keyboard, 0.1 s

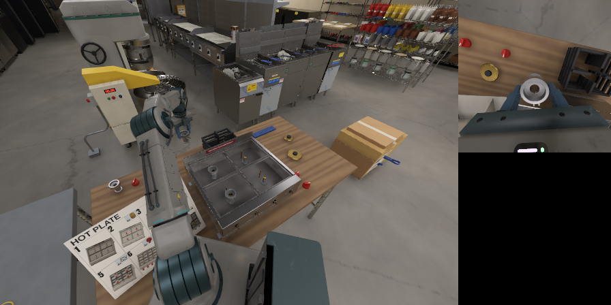R -250 594 759, -1 100 -1, 66 1 75, 56. Base. Head -78 44. Camera 858, 0 70 72, 100 0 0

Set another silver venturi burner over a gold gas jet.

> d14 r4 s1 e8 x10
